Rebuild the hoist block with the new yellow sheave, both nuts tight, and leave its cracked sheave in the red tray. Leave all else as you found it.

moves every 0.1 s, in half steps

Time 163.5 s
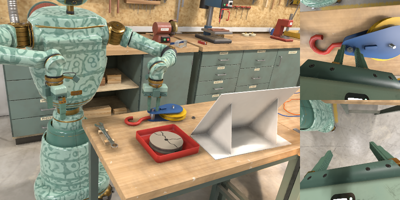C523 R414628498500600500566500425110e345561480 L514639547500600500598500518029e533585618

L499498502500380500500
L500500500500380500500
L500500500500382500500
L499498502500382500500
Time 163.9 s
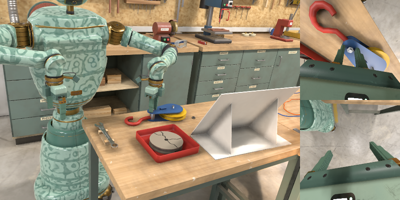C523 R414628498500600500566500425110e345561480 L514639547500600500540500592029e534583618

L497498501500380500500
L497500501500380500500
L500500500500380500500
L500498500500382500500
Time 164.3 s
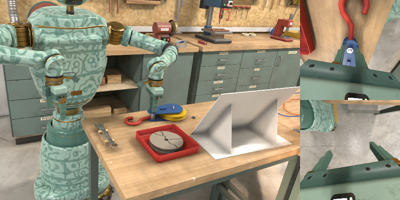C523 R414628498500600500566500425110e345561480 L514639547500600500465500594029e534580618

L499498502502382501500
L499498502502380501500
L500500500500380500500
L500500500500380500500
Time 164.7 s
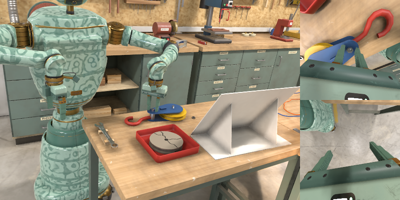C523 R414628498500600500566500425110e345561480 L514639547500600500403500523029e535578617

L499498502500382500500
L499498502500382500500
L497498501500380500500
L498498499500380500500
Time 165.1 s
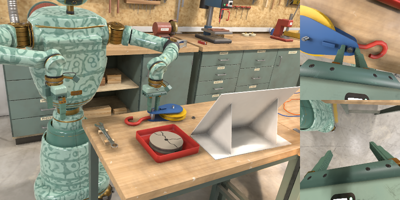C523 R414628498500600500566500425110e345561480 L514639547500600500420500441029e535576617

L500500500500380500500
L500500500500382500500
L499498502500408500500
L499498502500452500500
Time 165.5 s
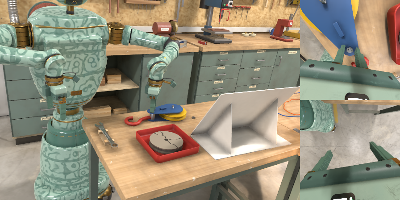C523 R414628498500600500566500425110e345561480 L514639547500600500481500402029e535574616

hold
hold
hold
L498498499500502500471
